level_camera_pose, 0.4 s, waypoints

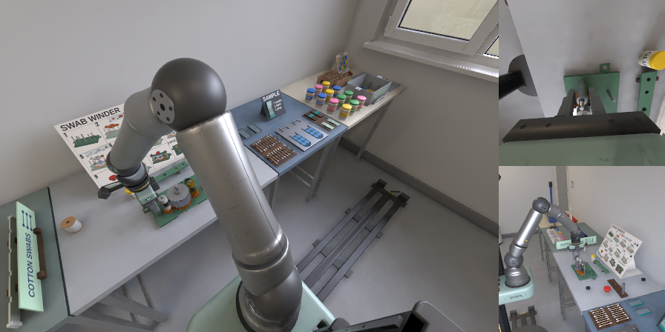R -332 600 369, 0 100 0, -63 0 77, 26. Base. Camera 675, 0 73 68, 100 0 0
R417650342500600500437500577026 B500500500

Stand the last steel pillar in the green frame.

R417640342
